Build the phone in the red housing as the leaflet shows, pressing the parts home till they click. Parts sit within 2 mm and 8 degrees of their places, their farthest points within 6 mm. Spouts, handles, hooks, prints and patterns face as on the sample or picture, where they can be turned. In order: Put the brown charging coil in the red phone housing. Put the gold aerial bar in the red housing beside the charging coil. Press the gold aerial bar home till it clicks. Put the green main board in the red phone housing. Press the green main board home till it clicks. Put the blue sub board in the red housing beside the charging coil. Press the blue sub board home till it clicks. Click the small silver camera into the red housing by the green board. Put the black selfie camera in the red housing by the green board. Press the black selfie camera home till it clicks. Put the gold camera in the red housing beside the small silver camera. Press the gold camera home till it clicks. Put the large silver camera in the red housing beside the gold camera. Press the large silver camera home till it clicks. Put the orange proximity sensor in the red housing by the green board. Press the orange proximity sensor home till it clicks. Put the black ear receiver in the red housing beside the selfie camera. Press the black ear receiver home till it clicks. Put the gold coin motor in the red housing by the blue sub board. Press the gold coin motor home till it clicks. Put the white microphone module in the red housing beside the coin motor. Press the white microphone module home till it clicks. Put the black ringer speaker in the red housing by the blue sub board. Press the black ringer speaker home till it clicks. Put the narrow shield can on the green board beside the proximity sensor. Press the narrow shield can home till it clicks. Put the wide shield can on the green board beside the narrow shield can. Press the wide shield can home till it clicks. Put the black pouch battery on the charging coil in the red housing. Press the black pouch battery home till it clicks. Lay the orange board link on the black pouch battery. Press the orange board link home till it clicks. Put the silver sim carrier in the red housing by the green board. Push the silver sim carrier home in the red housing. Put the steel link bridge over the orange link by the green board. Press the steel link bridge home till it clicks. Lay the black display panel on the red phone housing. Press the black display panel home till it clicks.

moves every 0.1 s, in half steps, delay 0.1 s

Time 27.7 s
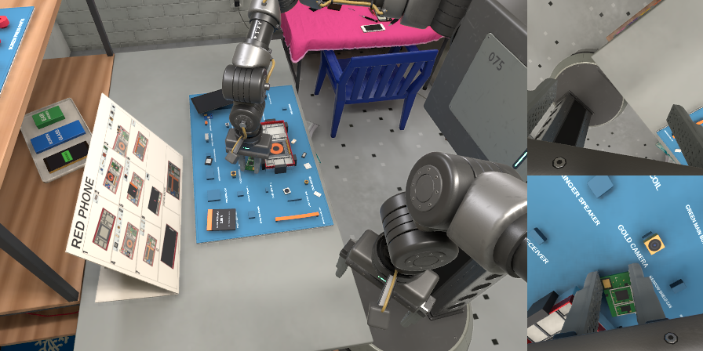C553 R492703407500600500402500521028e508598454 L545651301500600500424500565110e565553250

R512480535500534500500
R519492558500556500500
R525494574500574500500
R532496587500588498500
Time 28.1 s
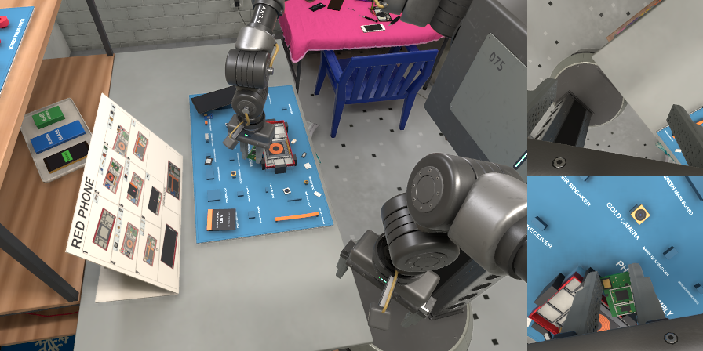C553 R494697414500600500411500547028e512596466 L545651301500600500424500565110e565553250

R537500594500596498500e545504590 Le502500500
R535502591500594500500
R532506585502588500500
R526506567502570500500
